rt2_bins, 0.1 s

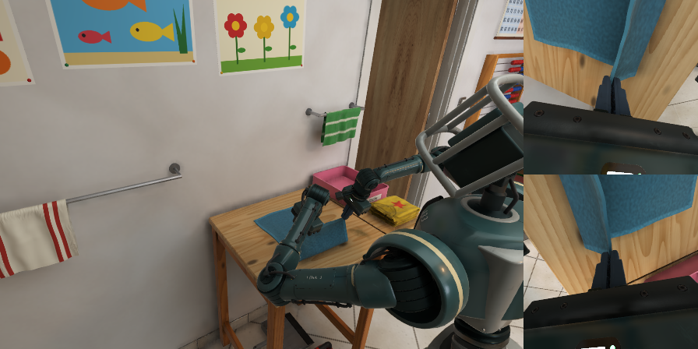R 484 -122 119, 35 -3 -93, 93 -2 36, 2. L 495 107 118, 36 -1 -93, -93 3 -36, 3. Base. Camera -149 696 762, 75 -50 -43, -55 -84 1

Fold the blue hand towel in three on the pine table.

0 139 127 124 129 139 128 255 140 127 124 129 139 128 255 128 128 128
